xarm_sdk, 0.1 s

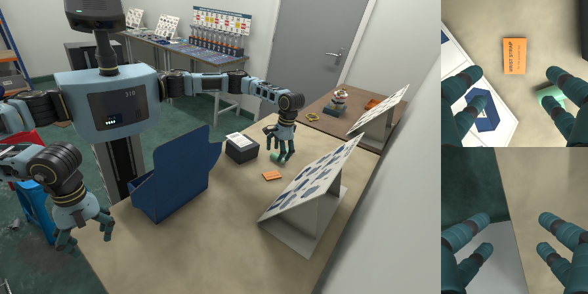R 493 -224 946, 10 0 -99, 0 100 0, 49, tips 19 -33 131, 19 32 131, -19 33 131, -19 -32 131. L 502 462 933, 0 0 -100, -95 32 0, 63, tips 19 40 131, 19 -40 131, -19 -40 131, -19 39 131. Base. Camera 910 -198 1460, -62 53 -58, 61 79 7
right.set_servo_cartesian([493.5, -223.9, 946.4, 179.8, 5.8, -180.0])
right.set_gripper_position(372)
right.move_thumb(18.6, -32.7, 131.2)
right.move_index(18.6, 32.3, 131.3)
right.move_middle(-18.6, 32.8, 130.9)
right.move_ring(-18.6, -32.4, 131.1)
left.set_servo_cartesian([502.3, 461.6, 933.4, -180.0, 0.1, -108.6])
left.set_gripper_position(482)
left.move_thumb(18.5, 39.6, 130.7)
left.move_index(18.6, -40.0, 131.0)
left.move_middle(-18.6, -39.6, 131.3)
left.move_ring(-18.6, 39.0, 130.9)
base.move(0.0, 0.0, 0.0)

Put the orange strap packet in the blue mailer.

right.set_servo_cartesian([493.9, -223.6, 946.1, 179.8, 5.8, -180.0])
right.move_thumb(18.6, -32.9, 131.2)
right.move_index(18.6, 32.0, 131.3)
right.move_middle(-18.6, 33.2, 131.1)
right.move_ring(-18.6, -32.8, 131.1)
left.set_servo_cartesian([501.0, 463.7, 880.6, -180.1, 0.0, -109.1])
left.set_gripper_position(485)
left.move_thumb(18.5, 40.3, 131.5)
left.move_index(18.6, -40.5, 131.0)
left.move_middle(-18.6, -40.5, 131.2)
left.move_ring(-18.6, 39.1, 130.9)
base.move(0.0, 0.1, 0.0)
